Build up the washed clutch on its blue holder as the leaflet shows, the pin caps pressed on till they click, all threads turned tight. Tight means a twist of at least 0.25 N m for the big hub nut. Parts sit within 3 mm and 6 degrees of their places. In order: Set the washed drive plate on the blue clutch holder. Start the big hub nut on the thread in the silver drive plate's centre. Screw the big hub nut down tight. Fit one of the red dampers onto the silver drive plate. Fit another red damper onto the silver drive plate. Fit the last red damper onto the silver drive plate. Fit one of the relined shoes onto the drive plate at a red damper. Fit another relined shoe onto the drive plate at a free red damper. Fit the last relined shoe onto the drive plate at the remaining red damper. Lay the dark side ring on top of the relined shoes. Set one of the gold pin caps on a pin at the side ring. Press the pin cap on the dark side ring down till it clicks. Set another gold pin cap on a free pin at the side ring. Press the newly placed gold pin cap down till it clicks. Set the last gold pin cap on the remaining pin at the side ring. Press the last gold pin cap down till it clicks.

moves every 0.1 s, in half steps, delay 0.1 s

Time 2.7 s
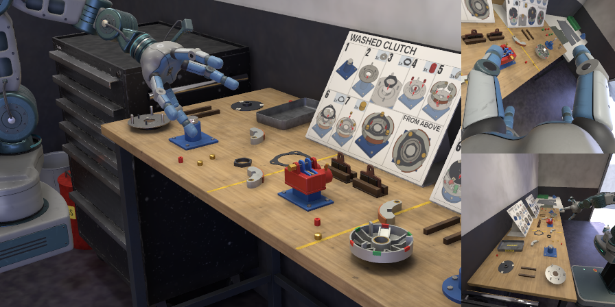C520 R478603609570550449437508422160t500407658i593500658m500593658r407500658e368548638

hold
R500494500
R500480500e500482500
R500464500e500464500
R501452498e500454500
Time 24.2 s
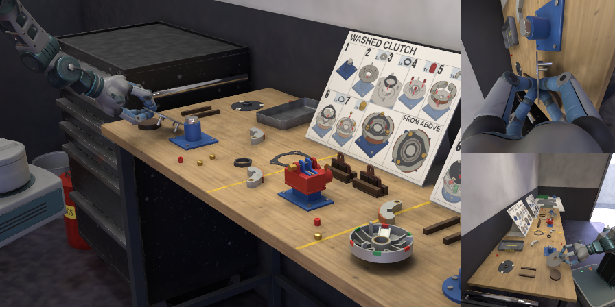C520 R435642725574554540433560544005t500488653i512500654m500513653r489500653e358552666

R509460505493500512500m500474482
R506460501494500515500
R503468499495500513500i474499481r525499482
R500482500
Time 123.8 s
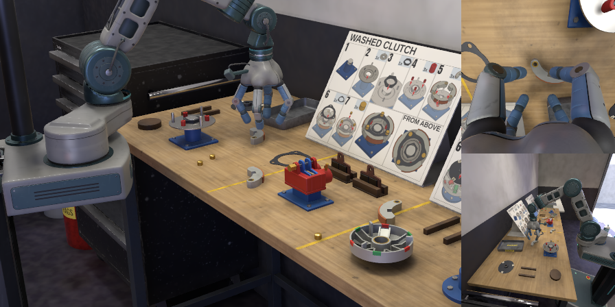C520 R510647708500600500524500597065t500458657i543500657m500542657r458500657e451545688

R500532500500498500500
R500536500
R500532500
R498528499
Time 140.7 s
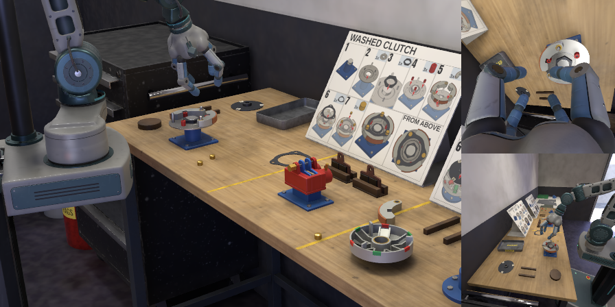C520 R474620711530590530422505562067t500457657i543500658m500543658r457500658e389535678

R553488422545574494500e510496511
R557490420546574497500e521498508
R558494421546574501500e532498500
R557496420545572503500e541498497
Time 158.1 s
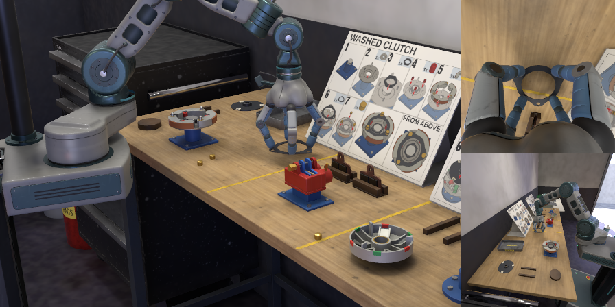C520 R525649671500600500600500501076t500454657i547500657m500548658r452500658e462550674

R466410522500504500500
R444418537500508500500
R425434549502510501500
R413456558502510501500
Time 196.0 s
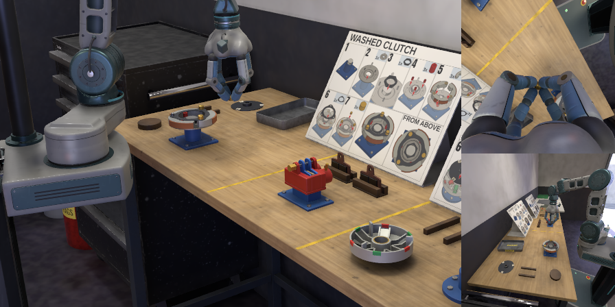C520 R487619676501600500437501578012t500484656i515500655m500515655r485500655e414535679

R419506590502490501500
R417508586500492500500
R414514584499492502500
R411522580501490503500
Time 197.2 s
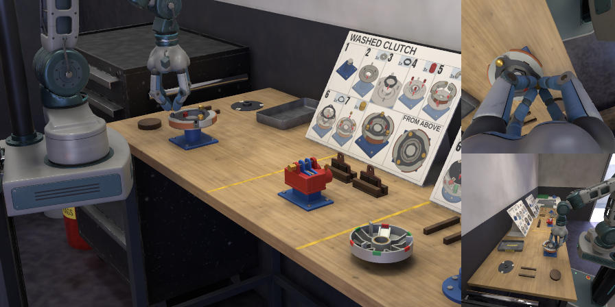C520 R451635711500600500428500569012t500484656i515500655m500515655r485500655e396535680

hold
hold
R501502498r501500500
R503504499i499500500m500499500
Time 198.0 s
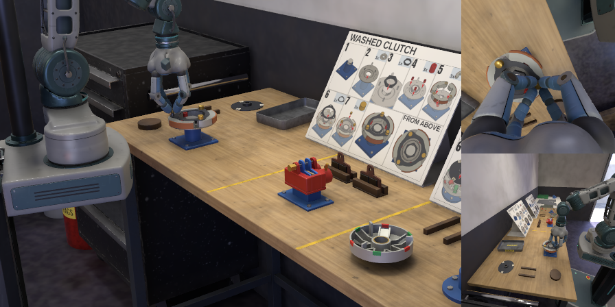C520 R451637710500600500428500569012t500484656i515500656m500515656r485500656e397535681

hold
hold
R500492500m500500501
R500484500
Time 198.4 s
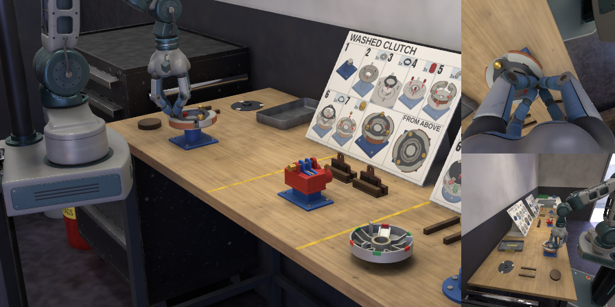C520 R451638710500600500428500569012t500484656i514500656m500515655r485500656e397535681

R500486500
hold
Rt500501502i499500502m500498502r501500502
R501500498
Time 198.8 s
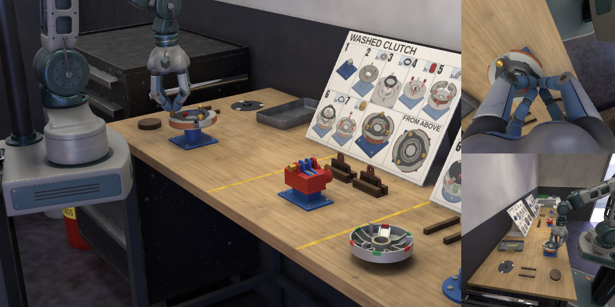C520 R451636710500600500428500569012t500484656i514500656m500515656r485500656e396535680

Rt500502501i498500501m500497501r502500501
Rt500504500i496500500m500495500r504500500
Rt500505500i495500500m500495500r505500500
Rt500505500i495500500m500494500
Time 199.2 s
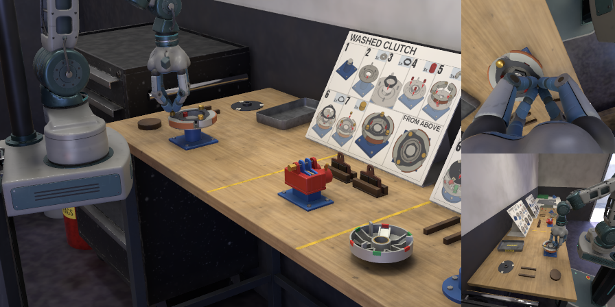C520 R451636710500600500428500569006t500487658i512500658m500512658r488500658e396535680

Rt500505500i494500500m500494499r505500500
Rt500506499i494500499r506500499
R500506500t500504498i494500497m500492496r506500497
R500514500t500506497i491500495m500490495r509500496
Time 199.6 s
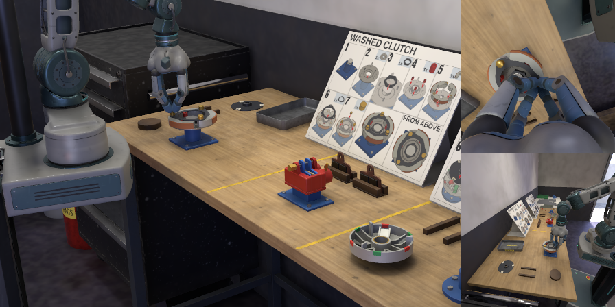C520 R451636710500600500428500569003t500489659i511500660m500511660r489500659e396535680

R500516500t500506497m500489495
R500518500
R500526500
R501530498
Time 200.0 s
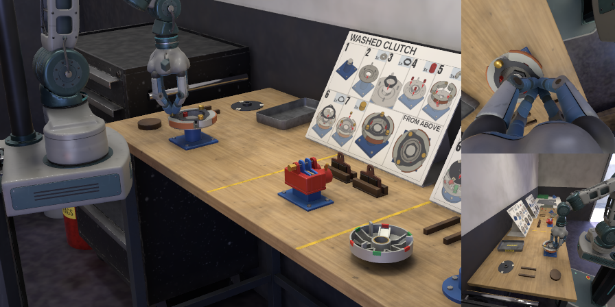C520 R451637710500600500428500569002t500489658i510500659m500510659r489500659e397535681

hold
hold
R501518498
R501508498
R500500500
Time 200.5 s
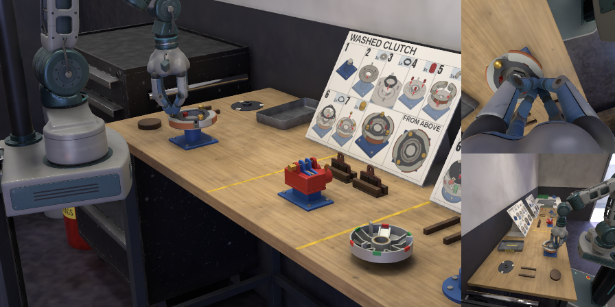C520 R451637710500600500427500569001t500490658i510500658m500510659r489500659e397535681

R500494500t500504498i494500497m500493497r506500497
Rt500502500i497500499m500498499r502500499
Rt500495499i505500499m500505498r496500499
Rt500491499i508500499m500509498r492500499
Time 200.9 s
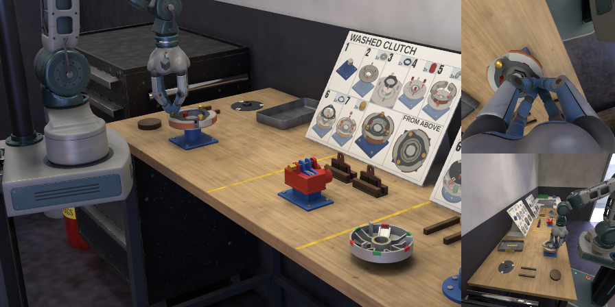C520 R451636710500600500428500569003t500489659i511500659m500511660r489500659e396535680

R500498500m500507498
Rt500496499r495500499
Rt500499500
hold
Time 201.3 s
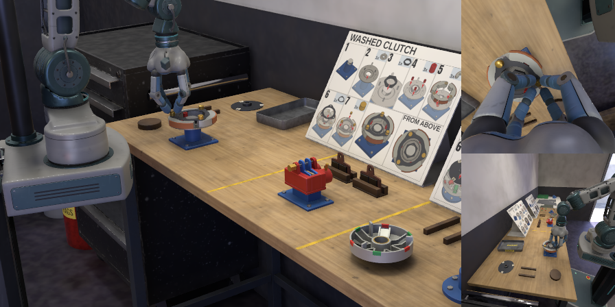C520 R451636710500600500428500569019t500481657i519500658m500519657r481500658e396535680

R502502501
R500510500
R501518498
R501514498
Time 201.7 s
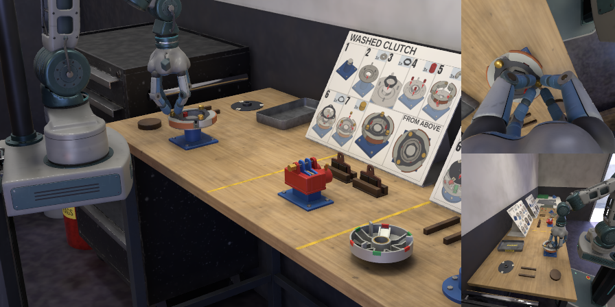C520 R451637710500600500428500569019t500481658i519500658m500519657r481500658e397535680

hold
hold
Rt500506500i494500500m500495500r505500500
hold
Rt500506500i494500500m500495500r505500500
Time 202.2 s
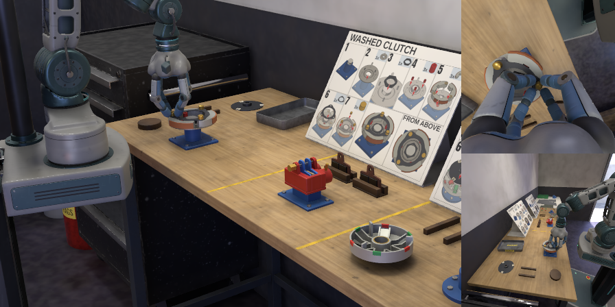C520 R451639710500600500428500569017t500482658i518500658m500518657r481500658e398535681

Rt500501499i498500498m500498499r501500499
R500500500t500503498i494500497m500495497r504500498
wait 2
R500496500
R500490500
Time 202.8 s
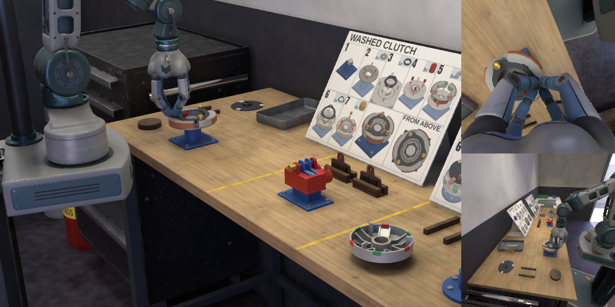C520 R451638710500600500428500569010t500487657i514500658m500516657r485500657e397535681

R500484500
R500484500m500497499
R500490500i497500498r502500499
Rt500500501i500500501m500499502r501500501
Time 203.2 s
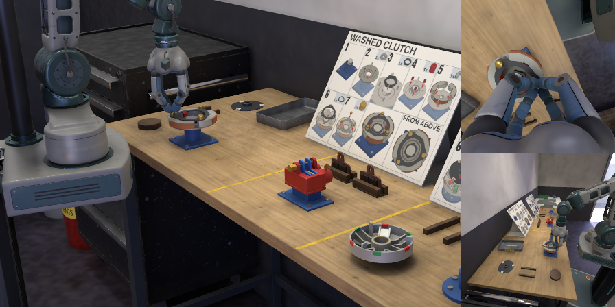C520 R451636710500600500428500569006t500488656i512500657m500513656r487500656e396535680

Rt500501500i497500499m500499500r502500499
Rt500502499i496500498m500498499r503500499
Rt500501499i498500498m500498499r502500499
R500486500t500499500i499500499m500499500r501500500
R500462500t500496500i503500500m500503500r497500500
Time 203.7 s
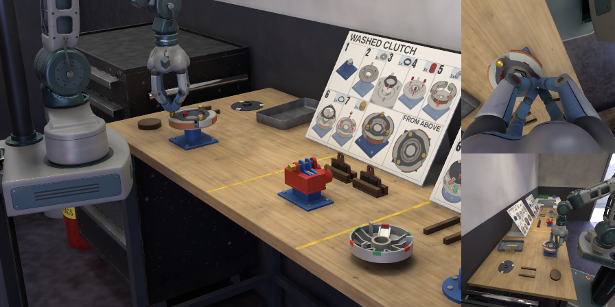C520 R451635710500600500428500569005t500488657i512500657m500512657r488500657e396535680

R503430499501500498500t500493501i507500501m500507501r493500501
R505402496504500498500t500493501i508500501m500508501r492500501
R505412496504500498500
R502456497i503500500m500503500r497500500
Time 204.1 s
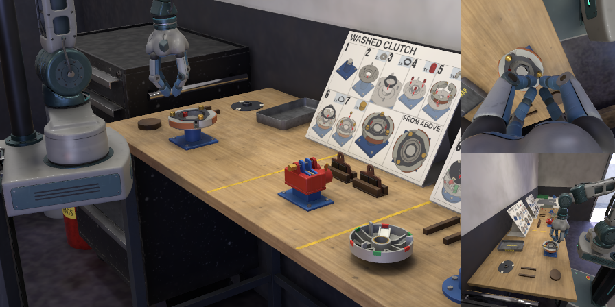C520 R451622710502600501428500569017t500482657i517500658m500518657r482500658e390534677

R500490500e504504489
Re510506483
Re511508481
Re512508479
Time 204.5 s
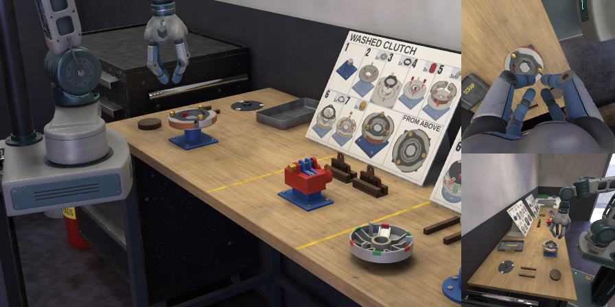C520 R452616710502600502428500569022t500480658i520500658m500521658r479500658e390535673

Re515510474
Re517510471
Re520510470
Re524510468
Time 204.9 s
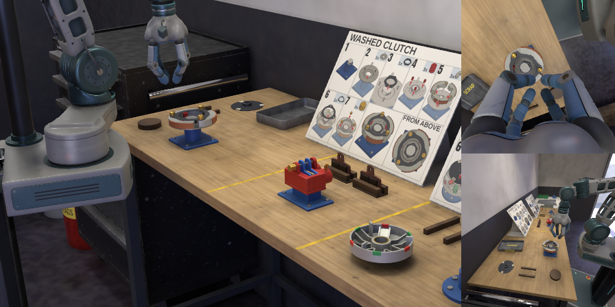C520 R452616710502600502428500569022t500480658i520500658m500521658r479500658e392537668

Re525508466
Re528508463
Re533508464
Re536508463
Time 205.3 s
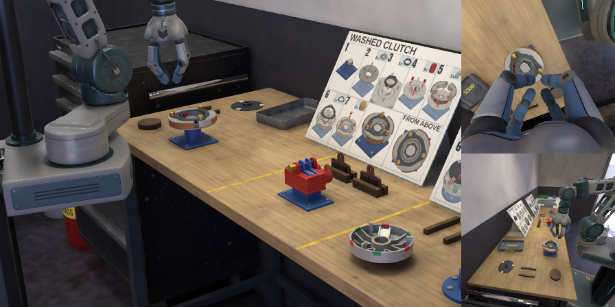C520 R452616710502600502428500569022t500480658i520500658m500521658r479500658e397539661

Re538506462
Re540504463
Re544502465
Re545502466
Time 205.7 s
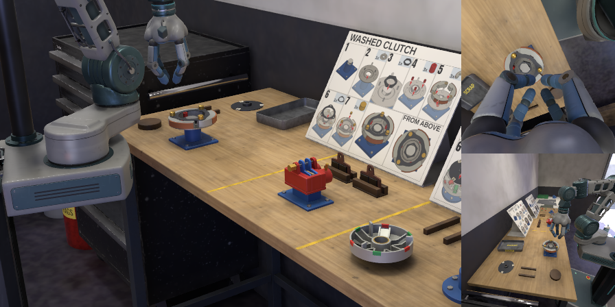C520 R452616710502600502428500569022t500480658i520500658m500521658r479500658e408540651

Re547500467
Re548500470
Re548498473
Re549496476
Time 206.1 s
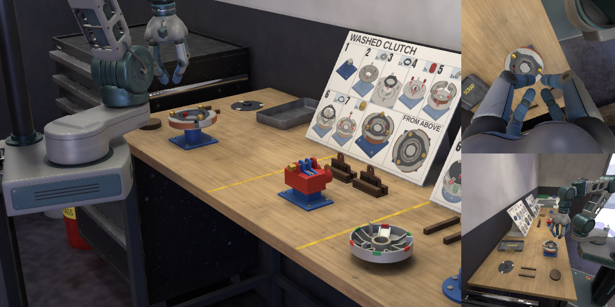C520 R452616710502600502428500569022t500480658i520500658m500521658r479500658e415540646

Re550494478
Re549492480
Re547492483
Re546492485
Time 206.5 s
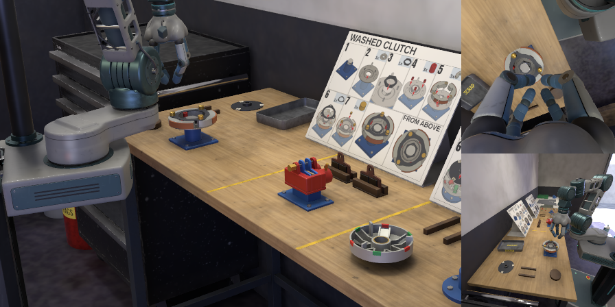C520 R452616710502600502428500569022t500480658i520500658m500521658r479500658e428539641

Re542492488
Re540490491
Rt500499500i501500500e537490492
R512480491511500493500t500491500i509500500m500509500r491500500
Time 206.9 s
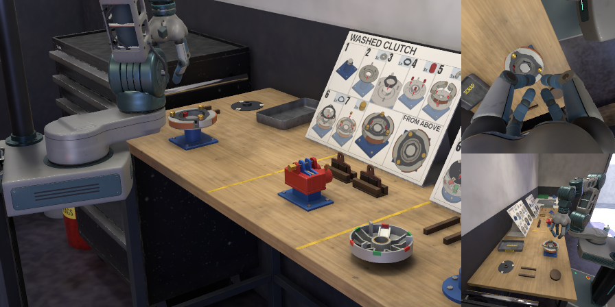C520 R452616710502600502428500569022t500480658i520500658m500521658r479500658e435537639

R530448476525500482500
R533456468528500477500e525536406
R527498474523500481500
R519522488514500488500
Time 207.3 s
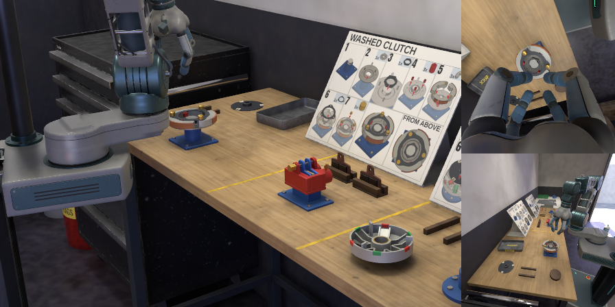C520 R456609706512598515428498569038t500472658i528500658m500528658r472500658e440541626

hold
hold
hold
hold
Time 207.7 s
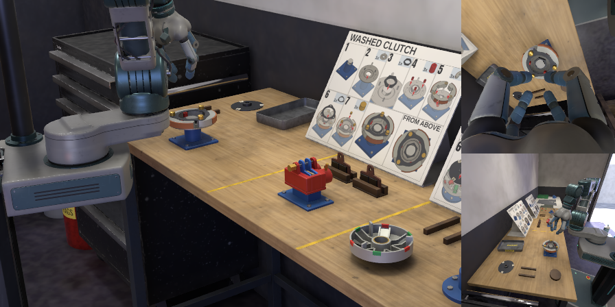C520 R459612705517596522428498569039t500471658i529500658m500529658r471500658e442544620

hold
hold
hold
hold
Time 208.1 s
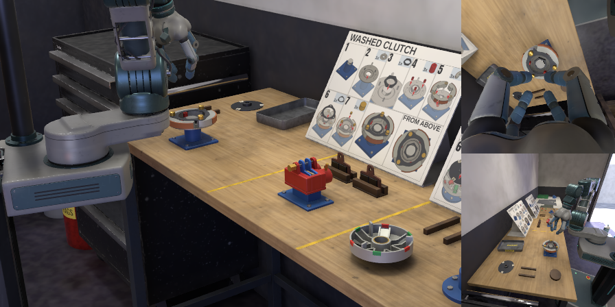C520 R459612705517596522427498569039t500471658i529500658m500529658r471500658e442544620

hold
hold
hold
hold
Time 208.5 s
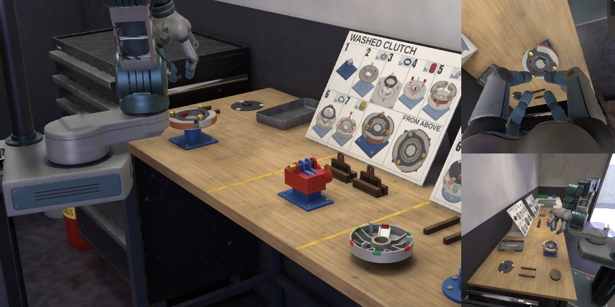C520 R459612705517596521427498569039t500471658i529500658m500529658r471500658e442544620

done
